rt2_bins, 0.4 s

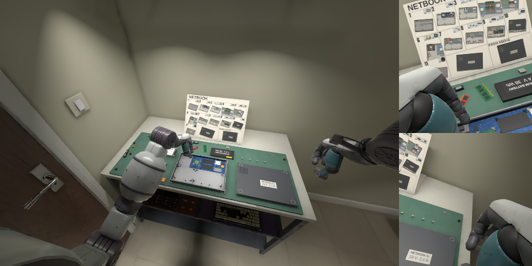R 525 -320 284, -7 13 -99, 97 -24 -10, 12, tips 24 35 133, 26 81 135, 8 54 93. L 653 189 99, 0 -30 -95, -99 -11 3, 5, tips 21 -40 153, 24 -77 155, 9 -54 93. Base. Head 13 41. Camera 131 18 722, 74 17 -65, 22 -98 0

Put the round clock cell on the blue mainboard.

0 188 134 79 125 123 71 229 128 128 128 128 128 128 128 128 128 122 202 143 145 124 148 243 128 128 128 128 128 128 128 128 128 128 128 128 128 128
